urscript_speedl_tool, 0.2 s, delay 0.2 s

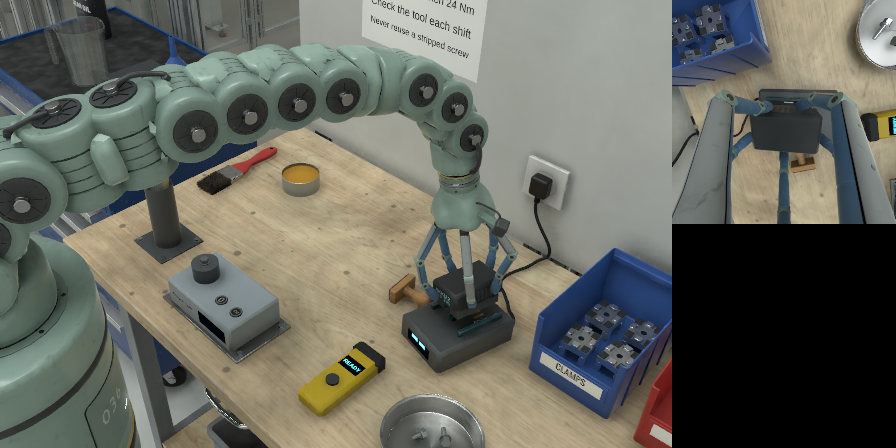R 217 790 852, 18 98 -5, -90 19 40, 79, tips 0 -38 192, 38 -12 193, 35 48 192, -24 33 195, -52 -17 192. Camera 906, 0 62 79, 100 0 0

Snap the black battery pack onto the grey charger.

speedl(in_tool([-0.001, 0.005, 0.022, 0.00, 0.00, 0.00]), a=5)
rq_move(164)
set_thumb([0.000, 0.000, 0.000])
set_index([0.000, 0.000, 0.000])
set_middle([0.000, 0.000, 0.000])
set_ring([0.000, 0.000, 0.000])
set_little([0.000, 0.000, 0.000])
